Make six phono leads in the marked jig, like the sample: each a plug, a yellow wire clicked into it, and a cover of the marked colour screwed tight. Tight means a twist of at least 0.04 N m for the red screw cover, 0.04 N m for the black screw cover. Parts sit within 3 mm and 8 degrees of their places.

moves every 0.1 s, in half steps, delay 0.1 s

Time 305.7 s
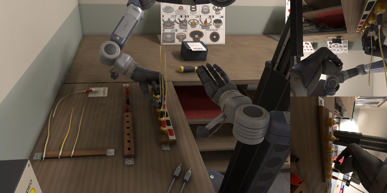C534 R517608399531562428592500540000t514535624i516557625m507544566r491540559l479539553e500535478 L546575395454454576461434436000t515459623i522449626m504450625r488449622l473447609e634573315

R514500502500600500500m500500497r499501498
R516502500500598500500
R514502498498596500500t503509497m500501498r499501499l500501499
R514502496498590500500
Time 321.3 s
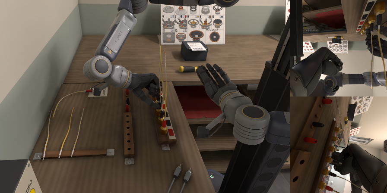C534 R516607398573562471536501593008t515530624i515564625m506544574r490540566l478540558e494532448 L546575395454454576461434436000t515459623i522449626m504450625r488449622l473447609e634573315

R504502501500488500500l501499501
hold
hold
R502500502
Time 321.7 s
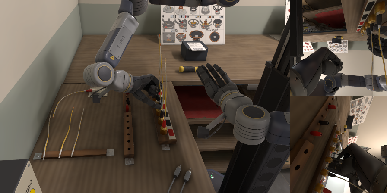C534 R517607398576561479526500597008t515530624i515564625m506544574r490540566l479539560e494531440 L546575395454454576461434436000t515459623i522449626m504450625r488449622l473447609e634573315

Rt500503500i500497500
Rt500505500i500495500
R502500502500500502500i500495500
Rt500504500i500495500
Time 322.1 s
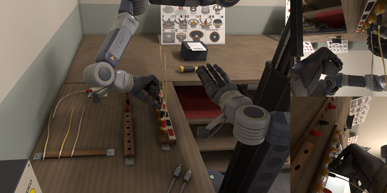C534 R517607398576562479526500597003t515534624i516560626m506544574r490540566l479539560e494531440 L546575395454454576461434436000t515459623i522449626m504450625r488449622l473447609e634573315

R500500502500506500500t500504500i500495500
R503502506500538500500t501502499i501497499
R507504511498576500500t501506498i501493497m500500498r500501498l500500498
R510502515498596500500t502508497i502491496m501500497r500500497l501500497
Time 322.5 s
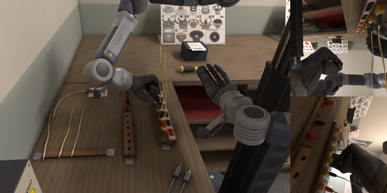C534 R517608397570562465545500589001t514535624i516558626m506544574r490540566l479539560e494531445 L546575395454453576461434436000t515459623i522449626m504450625r488449622l473447609e634573315

R510500515500600500500i501492497r500500497e530496656
R513500510500600500500t502509498m500500497r500500497l501501497e550492655
R515500506500600500500m500500497r500500497e567498647
R515500504498600500500t503509497i501493498m500500497r500500497l500500498e581500635
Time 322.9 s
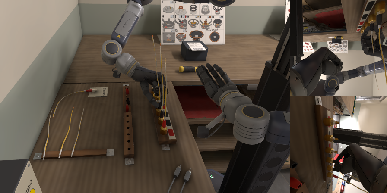C534 R517608398527562426594501535000t514535624i516557625m506544570r490540562l479540556e500530478 L546575395454454576461434436000t515459623i522449626m504450625r488449622l473447609e634573315

R516500502498600500500m500500497r500500497l500500498
R516500500500598500500
R514500498500596500500t503508498m500500497r500501498l500501498
R513502494500592500500
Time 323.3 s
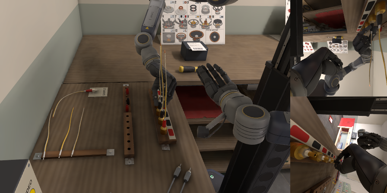C534 R518608398469562427592500462000t514536624i516558625m506544567r490540559l479540553e518531504 L546575395454454576461434436000t515459623i522449626m504450625r488449622l473447609e634573315

R511500493498588500500i501492497m500500497r500501498l500501498
R509500495500568500500
R506500497500532500500
R502500500i501492498m500501498r499502499l500501499
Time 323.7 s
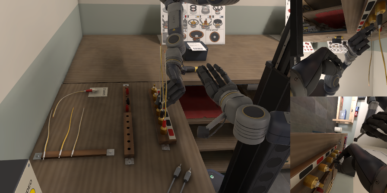C534 R519608398435561455557500418000t514535624i516557625m507544564r490541557l478541551e533542512 L546575395454454576461434436000t515459623i522449626m504450625r488449622l473447609e633573315

hold
hold
Rt502507498i501493498
R500498502502494500500t501503499i500497499
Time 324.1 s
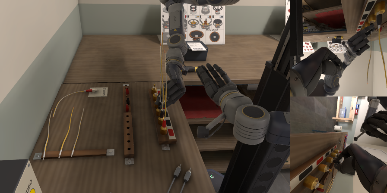C534 R519608398435561455557500418001t514536624i516558626m507545562r490543556l478542550e534543512 L546575395454454576461434436000t515459623i522449626m504450625r488449622l473447609e634573315

R499498504500466502500t500499500i500501500
R495498507500434502500t500498500i500502500
R491498507500416500500t500497500i500503500e442452471
R489498505500410498500t500496500i499503500e427472449
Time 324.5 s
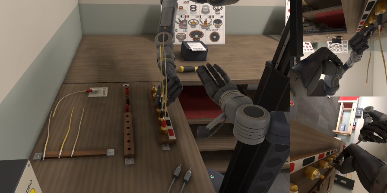C534 R518607399453561436581501442003t514534624i516560626m507545562r490543556l478542550e529536511 L546575395454454576461434436000t515459623i522449626m504450625r488449622l473447609e634573315

R488498503502406500500t500497500e414486426
R490498499502402500500
R492500497502400500500i500501499m500500502r500498504l500500502
R491500495500400500500m500499507r500499503l500499503
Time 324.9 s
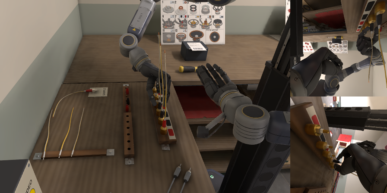C534 R517607399507562422599501510008t514531624i515562626m507545562r490543556l478542551e511531496 L546575395454454576461434436000t515459623i522449626m504450625r488449622l473447609e634573315

R493500493500400500500t501499500i500501500m500499505r500500505l501498506
R495500491502400500500m500499507r500499505l501499503
R497500488502400500500m500500505r500499503
R498502486502400500500m499500505r500500502l501498503e486500339
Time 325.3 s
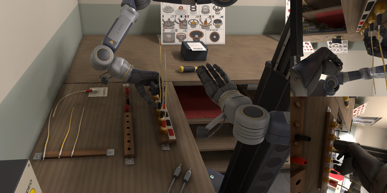C534 R516607398559562448565501576009t515530624i515564626m507544570r490541562l478540556e496532465 L546575395454454576461434436000t515459623i522449626m504450625r488449622l473447609e634573315

R501502490502422500500r500500502e498498373
R503500496500462500500r500500502
Rm500500501r500500502l500500501
Rr500500502l500501501
